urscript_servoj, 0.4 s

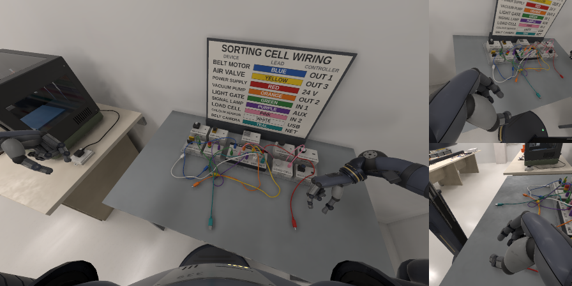R joints 48 80 -79 93 -42 80 116, 288 -350 960, -65 26 -72, 32 94 5, 16, tips 15 25 124, 15 69 125, 7 44 75, -10 40 66, -22 39 59. L joints 82 103 -83 101 -40 78 173, 340 411 1154, -41 -64 -65, -91 35 23, 16, tips 14 -25 125, 15 -68 126, 6 -43 74, -10 -40 66, -21 -39 59. Torso joints 790. Base. Head 0 50. Camera 127 0 1496, 64 0 -77, 0 -100 0
servoj([0.8330, 1.4035, -1.3787, 1.6167, -0.7255, 1.4042, 2.0202]) # right
rq_move(212) # right
set_thumb([0.015, 0.025, 0.124]) # right
set_index([0.015, 0.069, 0.125]) # right
set_middle([0.007, 0.044, 0.075]) # right
set_ring([-0.010, 0.040, 0.066]) # right
set_little([-0.022, 0.039, 0.059]) # right
servoj([1.4240, 1.7965, -1.4437, 1.7566, -0.7013, 1.3615, 3.0165]) # left
rq_move(213) # left
set_thumb([0.014, -0.025, 0.125]) # left
set_index([0.015, -0.068, 0.126]) # left
set_middle([0.006, -0.043, 0.074]) # left
set_ring([-0.010, -0.040, 0.066]) # left
set_little([-0.021, -0.039, 0.059]) # left
set_torso([0.790])
set_base([0.000, 0.000, 0.0000])
set_head([0.0001, 0.8811])

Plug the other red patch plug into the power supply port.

servoj([1.0080, 1.2588, -1.5028, 1.6030, -0.8864, 1.4347, 1.9957]) # right
set_index([0.015, 0.068, 0.125]) # right
set_little([-0.021, 0.040, 0.058]) # right
servoj([1.4249, 1.7975, -1.4420, 1.7578, -0.7010, 1.3629, 3.0182]) # left
rq_move(214) # left
set_thumb([0.015, -0.025, 0.125]) # left
set_middle([0.006, -0.043, 0.073]) # left
set_ring([-0.010, -0.041, 0.066]) # left
set_base([0.000, 0.000, 0.0003])
